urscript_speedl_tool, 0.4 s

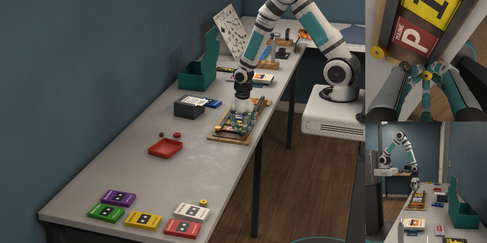R 246 1019 2133, 0 100 0, 69 0 -72, 21, tips 0 -18 146, 17 -5 147, 11 15 147, -11 15 147, -16 -5 146. Base. Camera 1078, 0 42 91, 100 1 0

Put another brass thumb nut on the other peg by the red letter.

speedl(in_tool([0.000, 0.002, 0.010, -0.01, -0.01, 0.72]), a=5)
rq_move(245)
set_thumb([0.000, 0.000, 0.000])
set_index([0.000, 0.000, 0.000])
set_middle([0.000, 0.000, 0.000])
set_ring([0.000, 0.000, 0.000])
set_little([0.000, 0.000, 0.000])
set_base([0.000, 0.000, 0.000])
